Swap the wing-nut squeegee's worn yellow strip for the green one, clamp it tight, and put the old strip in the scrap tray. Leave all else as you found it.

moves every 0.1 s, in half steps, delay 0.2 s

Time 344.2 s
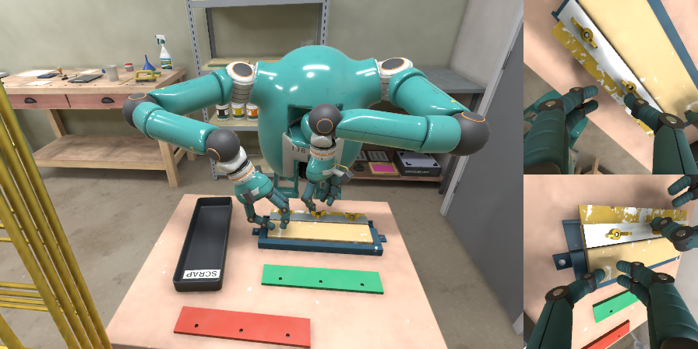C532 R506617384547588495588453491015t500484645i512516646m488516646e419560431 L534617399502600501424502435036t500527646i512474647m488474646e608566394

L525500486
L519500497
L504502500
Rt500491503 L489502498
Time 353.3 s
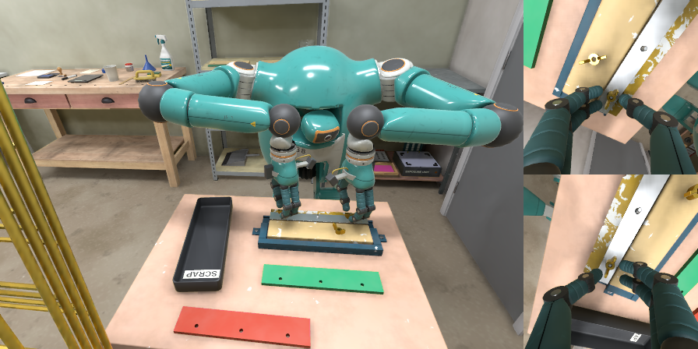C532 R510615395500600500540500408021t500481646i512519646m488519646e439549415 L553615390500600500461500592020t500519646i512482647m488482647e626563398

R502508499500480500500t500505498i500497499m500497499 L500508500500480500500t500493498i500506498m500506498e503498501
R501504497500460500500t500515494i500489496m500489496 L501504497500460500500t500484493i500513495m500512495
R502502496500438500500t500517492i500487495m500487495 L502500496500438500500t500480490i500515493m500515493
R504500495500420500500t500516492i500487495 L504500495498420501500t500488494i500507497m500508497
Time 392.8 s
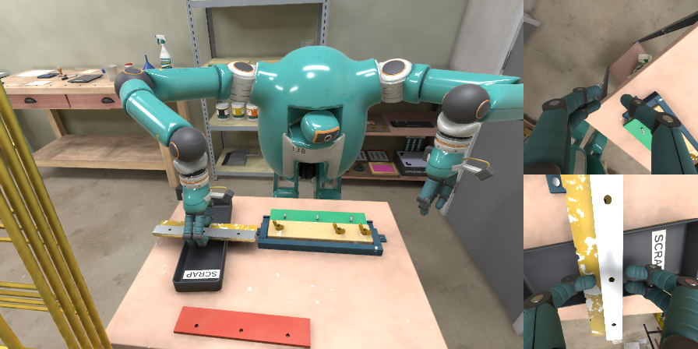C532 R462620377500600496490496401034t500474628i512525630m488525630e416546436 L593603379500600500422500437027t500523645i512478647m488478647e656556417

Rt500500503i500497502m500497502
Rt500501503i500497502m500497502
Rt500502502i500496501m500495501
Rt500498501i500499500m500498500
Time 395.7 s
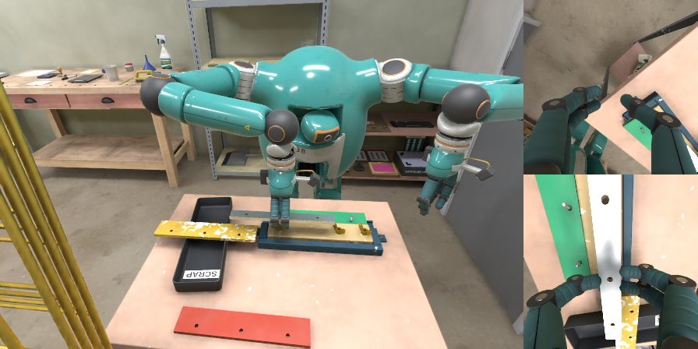C532 R512614383500600498490498401022t500479629i512519630m488518630e441545414 L593603379500600500422500437027t500523645i512478647m488478647e656555417

R575502509502500499500e563504476
R550502503
R524510504502500499500
R508506502
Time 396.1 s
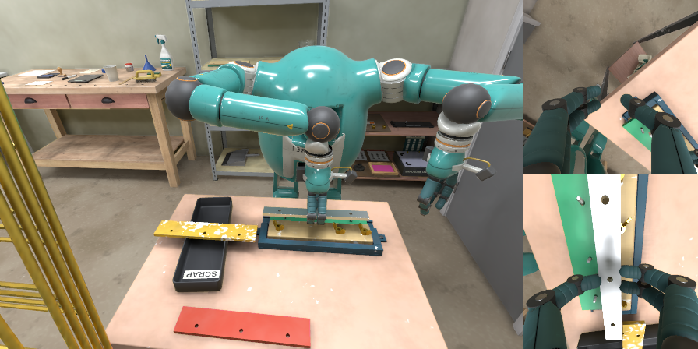C532 R530614385500600500491500400022t500480629i512519630m488518630e458545407 L593603379500600500422500437027t500523645i512478647m488478647e656555417

hold
hold
hold
hold
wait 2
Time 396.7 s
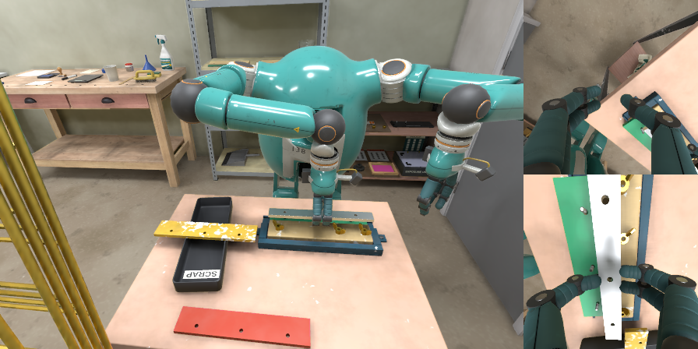C532 R532615386500600500490500400022t500480629i512519630m488518630e461546406 L593603379500600500422500437027t500523645i512478647m488478647e656555417

R500502512
R502504525503500501500
R503508534504500500500
R506512534506500498500
R502518522
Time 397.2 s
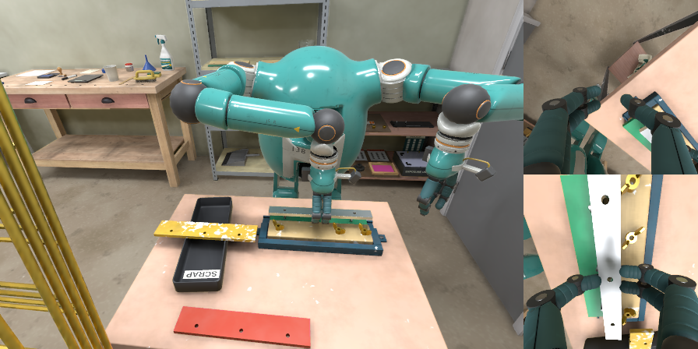C532 R532616389500600501490501400022t500480629i512519630m488518630e460547406 L593603379500600500422500437027t500523645i512478647m488478647e656555417

R501518509
R501512502
hold
Rt500518487i500486494m500486494
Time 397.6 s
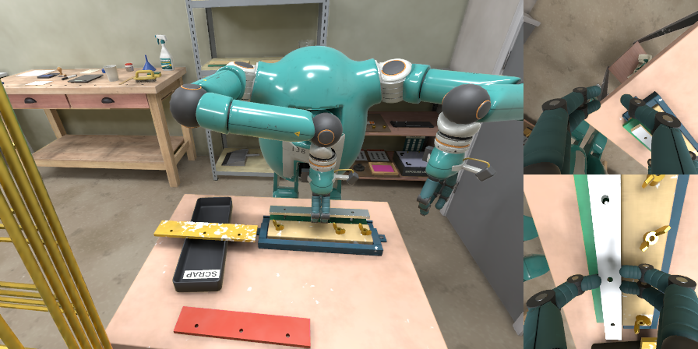C532 R533619394501600504490504401022t500480629i512519630m488518630e460549406 L593603379500600500422500437027t500523645i512478647m488478647e656556417

hold
hold
R498502501
R498504501
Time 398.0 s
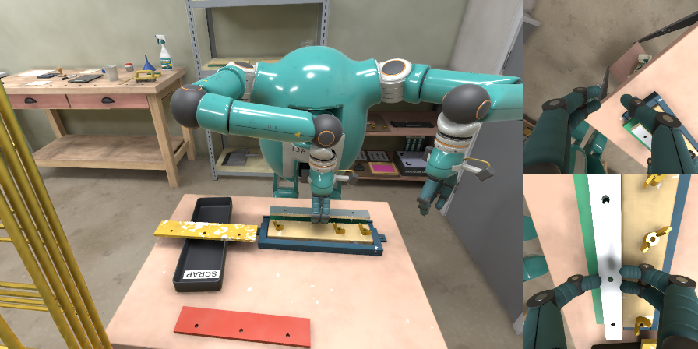C532 R533620394501600504490504401022t500480629i512519630m488519630e460549405 L593603379500600500422500437027t500523645i512478647m488478647e656555417

R497506499
R499508498
R500508500
R500508500
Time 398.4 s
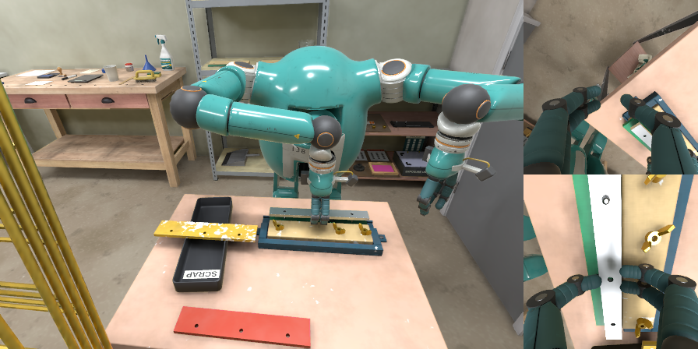C532 R533621394501600504490504401022t500480629i512519630m488519631e460550405 L593603379500600500422500437027t500523645i512478647m488478647e656555417

R500508500
R500508500
hold
R500500500
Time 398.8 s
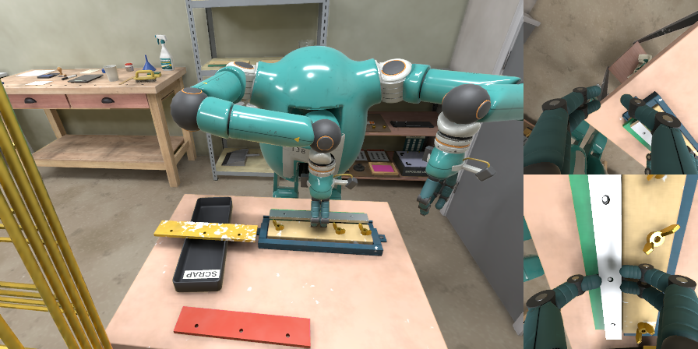C532 R533623394501600504490504401022t500480629i512519630m488519630e460551405 L593603379500600500422500437027t500523645i512478647m488478647e656556417

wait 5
R498500501t500514491i500489495m500489495
R498498501t500505498i500496499m500496499
R500496500t500499500i500501500m500501500
R500494500t500498500i500502500m500502500 L497500499
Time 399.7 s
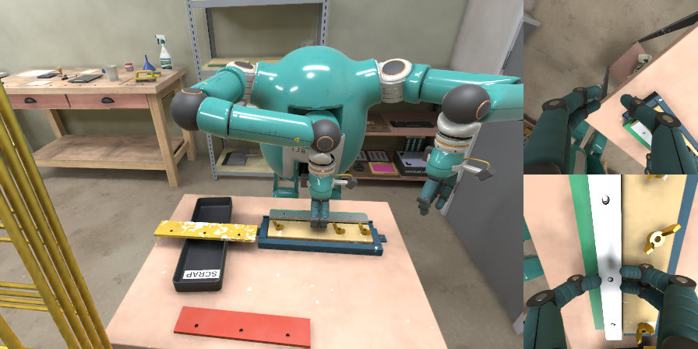C532 R532623394501600504490504401022t500480629i512519630m488519630e460551405 L593603379500600500422500437027t500523645i512478647m488478647e656556417

R500484500t500497499i500504500m500504500 L487502499
R500472500t500494500i500506500m500506500 L471504500
R500452500 L443506501
R494436502500496500500 L419510500502502499500
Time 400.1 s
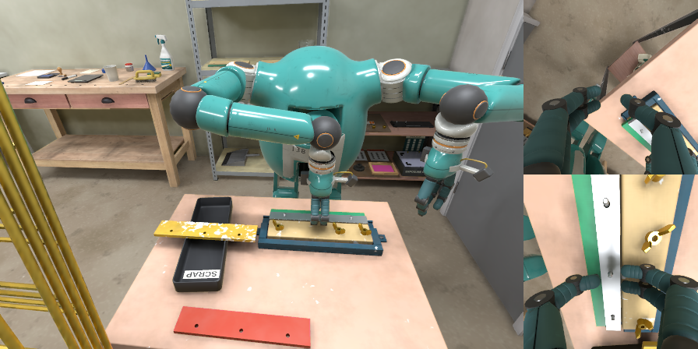C532 R532620394501600504490504401027t500477629i512521631m488521631e460550405 L591603379500600500422500437027t500523645i512478647m488478647e656556416

R471442500500480500500 L399512499
R445458500500460500500 L387514499499502498500
R422476501500442500500t500500501 L385514498499502498500e405492449
R406490499498432501500 L387514499500502500500e404486458
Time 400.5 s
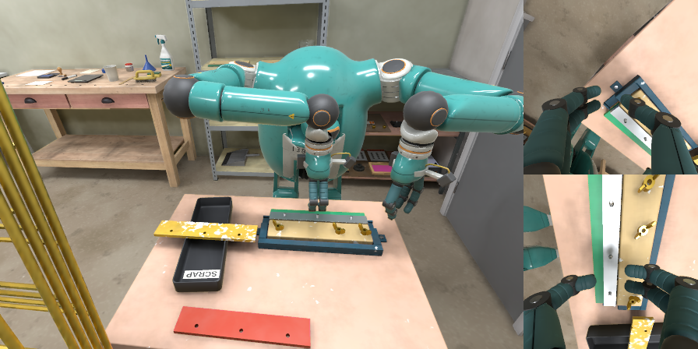C532 R528608393500600503501503400035t500473629i512525631m488525631e457544407 L572606379500600501422501438027t500523645i512478647m488478647e643560406

R402494496497430499500 L396512501500502500500
R403496498499428498500 L410514501
R402494499500426500500e425496553 L440512499
R402494499498426501500e431490559 L470514498
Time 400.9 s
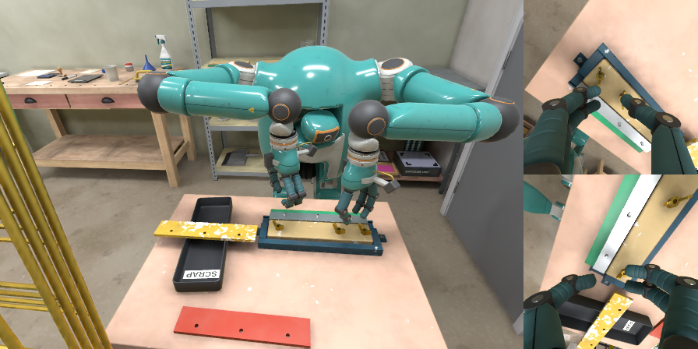C532 R508605393500600502550502413036t500473630i512525631m488525631e440543415 L548609379502600501421502439027t500523645i512478647m488478647e622559396

R403494498498428501500 L490510499500500500500
R405492497498430501500 L498502501
R412496500498434501500
R425496498498444501500
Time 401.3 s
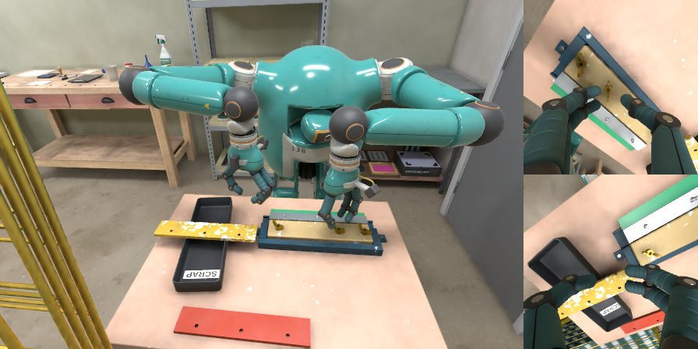C532 R486604393500600501588501452035t500473630i512525631m488525631e424542428 L542611379502600501421502439027t500523645i512478647m488478647e613560394

R448498498500460500500
R468498499500476500500
R486498500500488500500
hold
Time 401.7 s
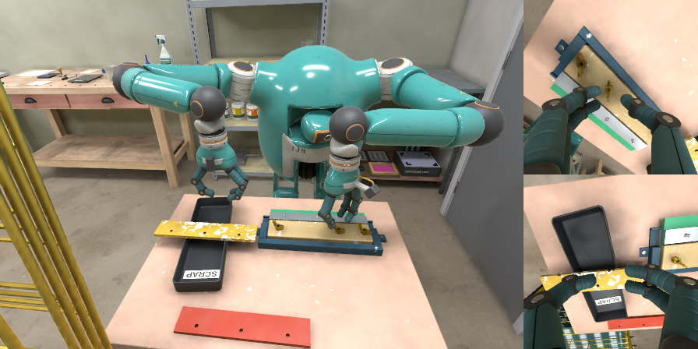C532 R472603392500600500599500487035t500473630i512525631m488525631e415542439 L542611379502600501421502439027t500523645i512478647m488478647e613561394

hold
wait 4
Rt500499502i500502502m500502502
Rt500489510i500512510m500512510
Rt500474516i500530516m500530516
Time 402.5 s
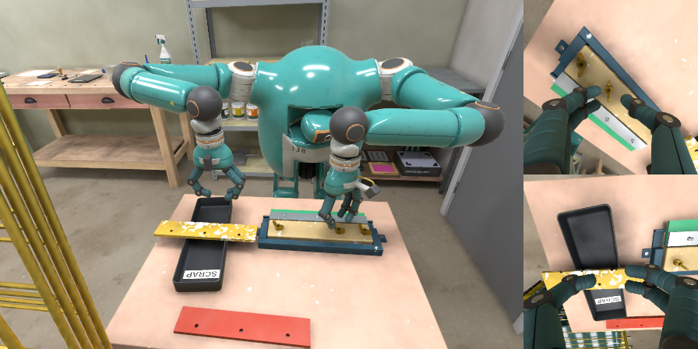C532 R471603392500600500600500490036t500473630i512525631m488525631e414542440 L542611379502600501421502439027t500523645i512478647m488478647e613561394

Rt500458513i500537514m500537514
Rt500467507i500533507m500533507
Rt500477500
Rt500489499i500512499m500512499
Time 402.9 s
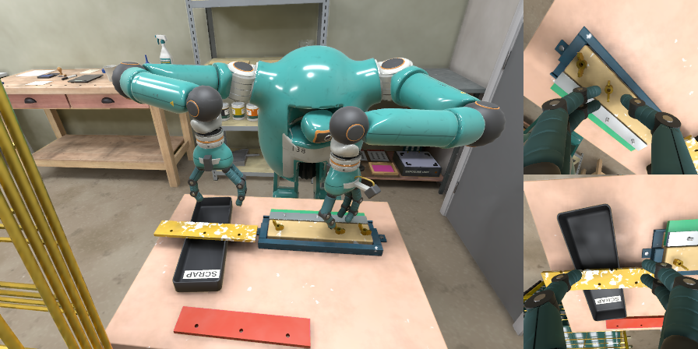C532 R471603392500600500600500490099t500441647i512557647m488557647e414542440 L542611379502600501421502439027t500523645i512478647m488478647e613561394

hold
hold
Rt500501500i500499500m500499500
Rt500510500i500490500m500490500 L500508500
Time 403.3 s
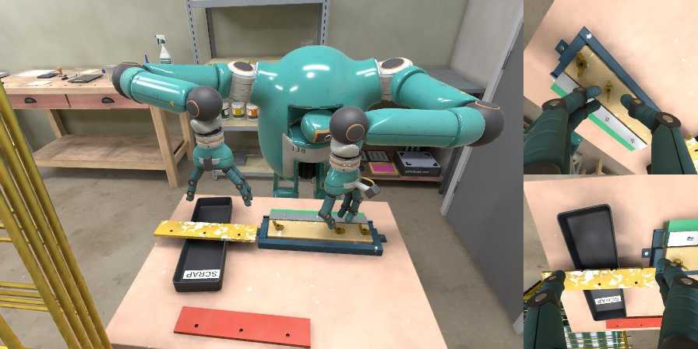C532 R471603392500600500600500490126t500425646i512574646m488574647e414542440 L542611379502600501421502439027t500523645i512478647m488478647e613561394

Rt500512500i500488500m500488500 L502518499
Rt500511500i500489500m500489500 L502526499
Rt500508499i500489499m500490499 L502530499
Rt500507500i500489500m500489500 L503526501
Ri500488500m500489500 L502516499
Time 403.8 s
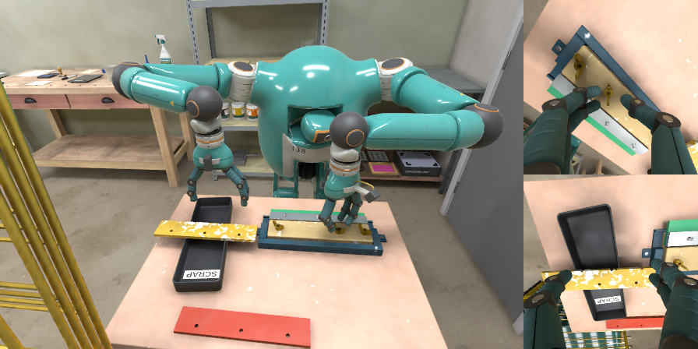C532 R471603392500600500600500490109t500436646i512562647m488562647e414542440 L542614378501600501421502439027t500523645i512478647m488478647e614562395

Rt500506500i500488500m500488500 L500506500
Rt500507500i500488500m500489500
Rt500508500i500488500m500489500 Lt500501500
Rt500508500i500488500m500488500 L500502500
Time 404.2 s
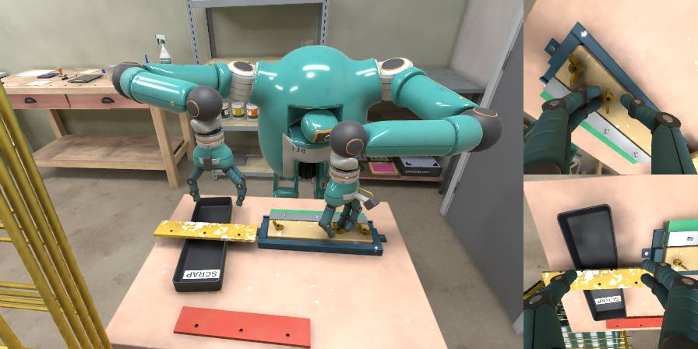C532 R471603392500600500600500490090t500443646i512549647m488550647e414542440 L542618378501600501420502439027t500522645i512478647m488478647e614564395

Rt500509500i500488500m500488500
Rt500509500i500488500m500488500
Rt500509500i500488500m500488500 Lt500496501i500506500m500505500
Rt500509500i500488500m500488500 L500500500
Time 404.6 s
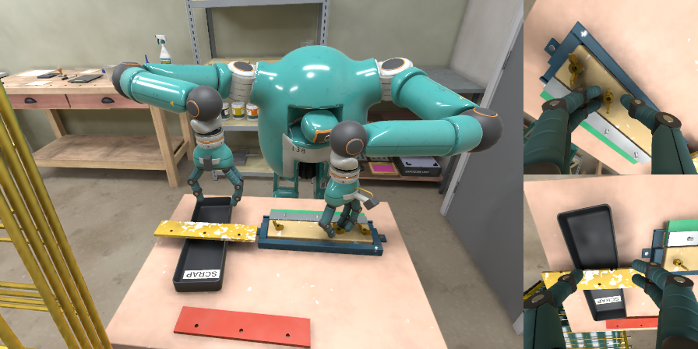C532 R471603392500600500600500490067t500452646i512536647m488537647e414542440 L542618378501600501420502439027t500522645i512478647m488478647e614564395

Rt500511500i500488500m500487500 Lt500496500m500505500
Rt500512500i500495500m500493500 Lt500494500i500506500m500505500
Rt500513500i500495500m500494500 Lt500494500i500506500m500505500
Rt500513500i500496500m500496500 Li500506500m500505500
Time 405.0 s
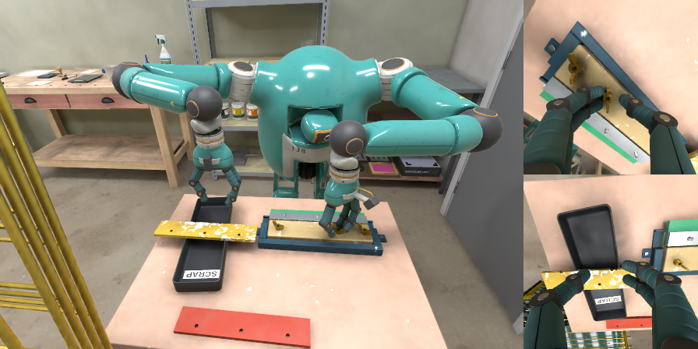C532 R471603392500600500600500490042t500463646i512522647m488523647e414542440 L542618378501600501420501439020t500520646i512483647m488482647e614564395

Rt500504499i500498499m500498499 Lt500494500i500506500m500505500
Rt500509497i500491498m500491498 Lt500494500i500506500m500505500
Rt500505500i500499500m500499500 Lt500494500i500506500m500505500
Rt500508498i500496499m500495499 Lt500497499i500503499m500502499
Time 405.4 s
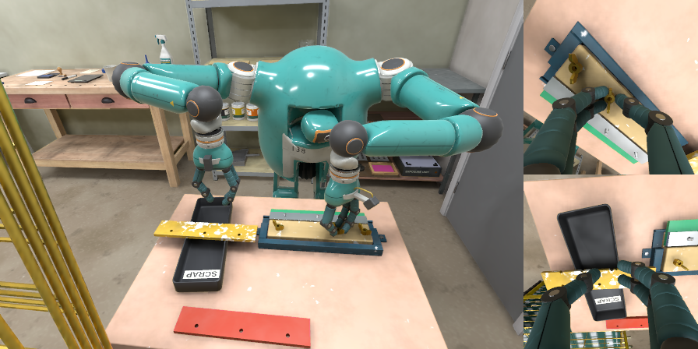C532 R471603392500600500600500490023t500477646i512517647m488517647e414542440 L542618378501600501420501439009t500514646i512489647m488487647e614564395

Rt500515494i500490496m500490496 Lt500494497i500505497m500504498
Rt500501500i500501500m500501500 Lt500491495i500507496m500507497
Rt500497502i500504501m500505501 Lt500490495m500507497
Lt500490496i500507497m500508497
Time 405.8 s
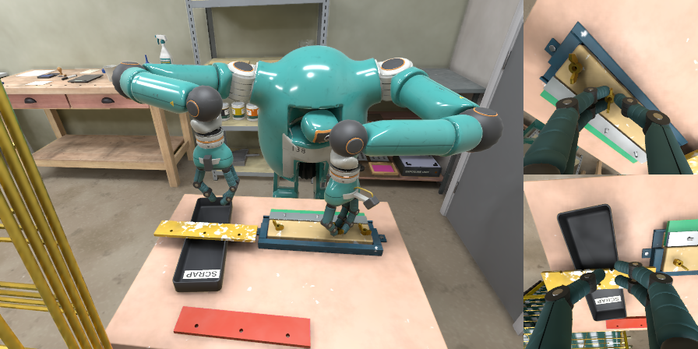C532 R471603392500600500600500490009t500486643i512512645m488511645e414542440 L542618378501600501420501439006t500513647i512491648m488489647e614564395

Ri500504502
Ri500502501 Lt500493497i500505498m500506497
hold
Lm500506498
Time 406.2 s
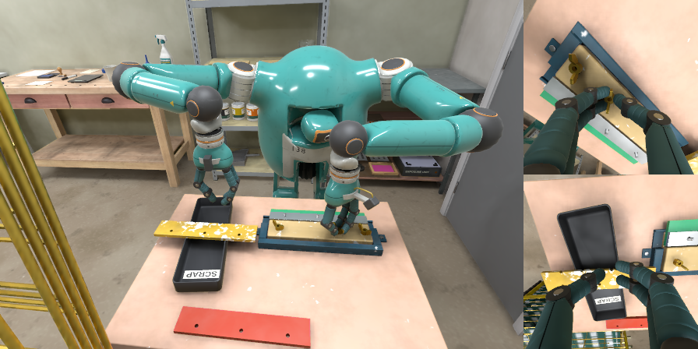C532 R471603392500600500600500490015t500484645i512515646m488515646e414542440 L542618378501600501420502439005t500512646i512492647m488489647e614564395

hold
hold
R513504501500500496500 L500486500
R529506500498500489500 L496474505
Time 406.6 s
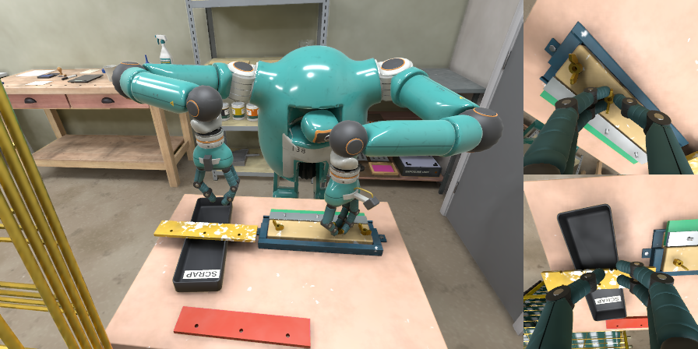C532 R471603392500600500600500490016t500483645i512516647m488516646e414542440 L542618378501600501420502439005t500512645i512491647m488489647e614564395

R554512503498500478500 L477476527500488500500
R579518504497500469500 L456486550500474500500
R596520505496500460500e504522488 L445494562500468500500
R603522508494500458500e502526489 L446498561500468500500
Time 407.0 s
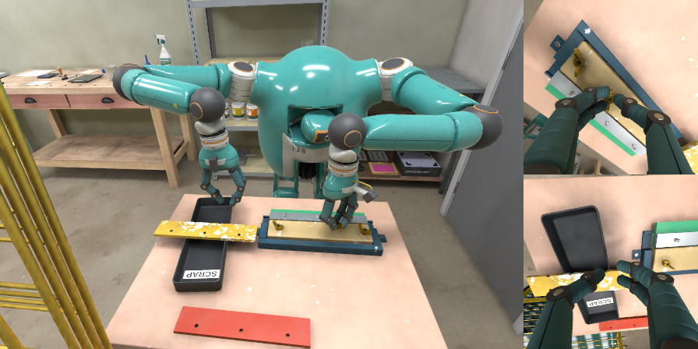C532 R478604393509600499599491490016t500483645i512516647m488516646e414544440 L540614381501600501423502436005t500512645i512491647m488489647e612562394

R597524506496500460500e504534488 L459500548500476500500
R583526503496500464500e505536490 L474498529500484500500
R550530503498500478500 L487502513
R517530501 L498502504
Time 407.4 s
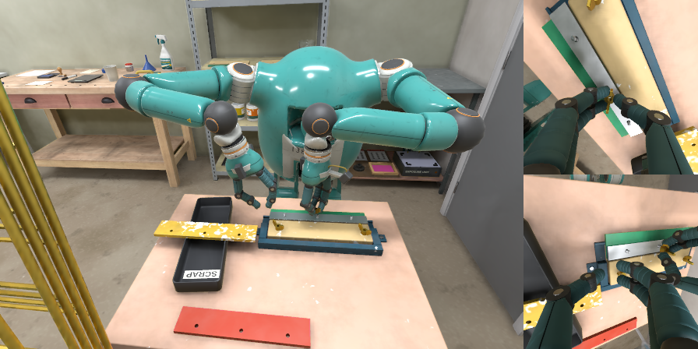C532 R500609394537593496592462491016t500483645i512516647m488516646e415550436 L529613393501600501438502421005t500512645i512491647m488489647e603563393

R503518501
hold
hold
hold
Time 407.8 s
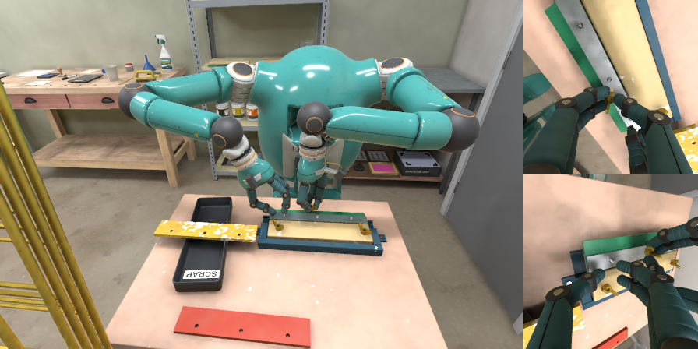C532 R507615395546588495588453491016t500483645i512516647m488516646e416555435 L528613395501600502441502419005t500512645i512491647m488489647e601563393

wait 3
L508502495
L518506488
L521510489503500501500
L518512491
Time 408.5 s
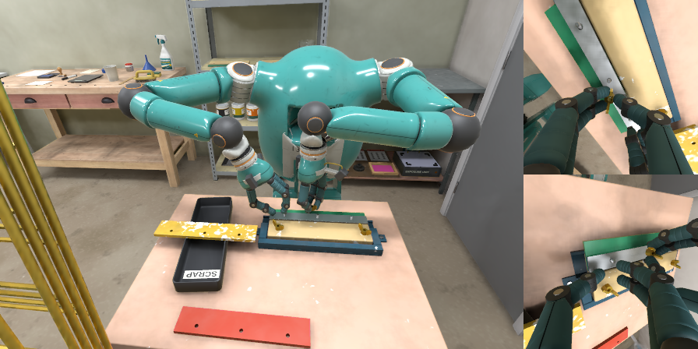C532 R507615395546588495588453491016t500483645i512516647m488516646e416555435 L528613395501600502441502419005t500512645i512491647m488489647e602563393

L508510495
L502506499
L498504501t500493498m500507497
L498504501
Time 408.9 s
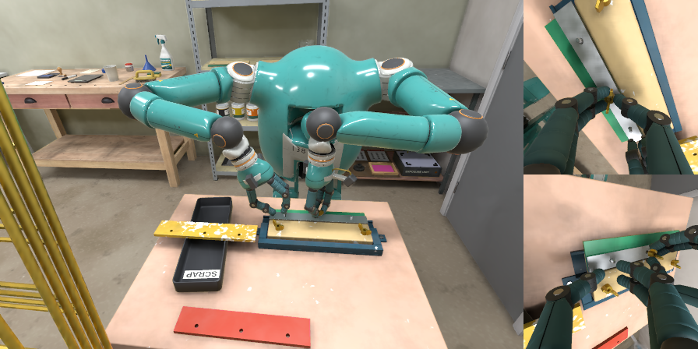C532 R507615395546589495588453491016t500483645i512516647m488516646e416555435 L532616393501600503441503419005t500512645i512491647m488489647e606565394

L499504498
L501504497t500491496m500508497
L503504501t500490496
L504504502i500505498
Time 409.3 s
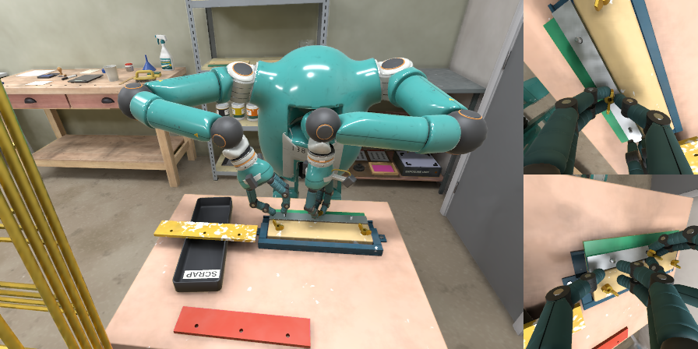C532 R507615395546589495588453491016t500483645i512516647m488516646e416555435 L532616393501600503441503419005t500513646i512492646m488489646e606565394

L501506502m500508497
L499506503
hold
L500506500
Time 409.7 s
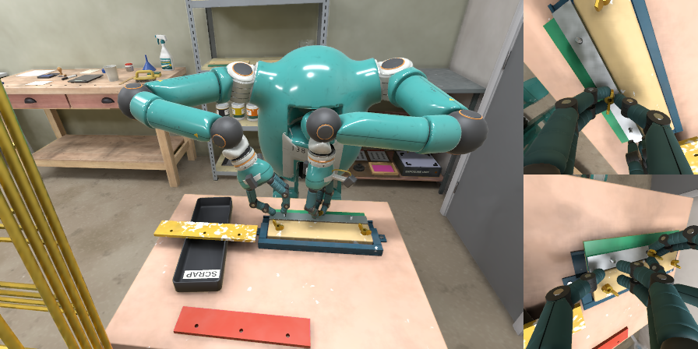C532 R507615395546588495588453491016t500483645i512516647m488516646e416555435 L532616393500600503441502419004t500512646i512492646m488489646e606565394

hold
L502506499
hold
hold
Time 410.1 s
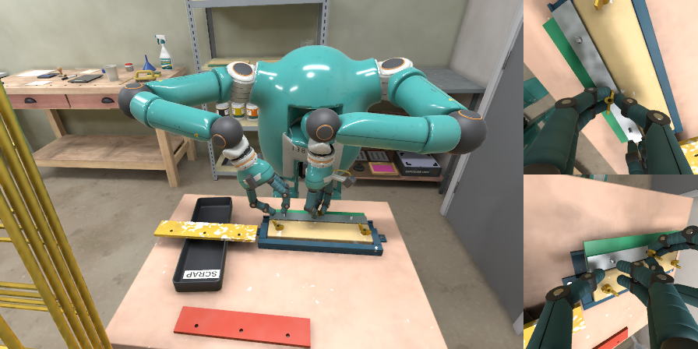C532 R507615395546588495588453491016t500483645i512516647m488516646e416555435 L532616393501600503441502419004t500512646i512492646m488489646e606565394

L500500500
L498492501
L490488507
L480484513497500499500
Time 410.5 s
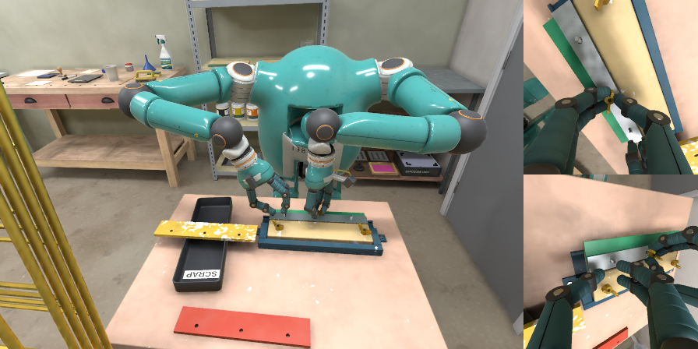C532 R507615395546588495588453491016t500483645i512516647m488516646e416555435 L532616393501600503441503419004t500512646i512492646m488489646e606565394

R500500500 L478490514
L485496510
L493500504
hold
